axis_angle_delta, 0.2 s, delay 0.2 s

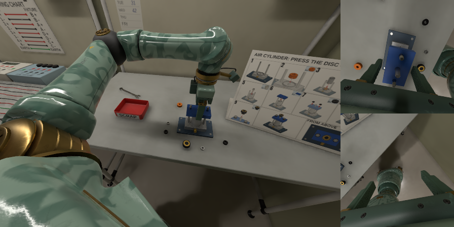R 464 -227 263, 0 0 -100, 0 -100 0, 110. L 495 188 106, -1 0 -100, -85 -53 0, 70. Base. Head 42 44. Camera 181 55 396, 54 48 -69, 67 -75 0

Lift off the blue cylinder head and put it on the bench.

right position: 0.0 0.0 0.0
left gripper: 4.3
base: 0.0 0.0 0.0
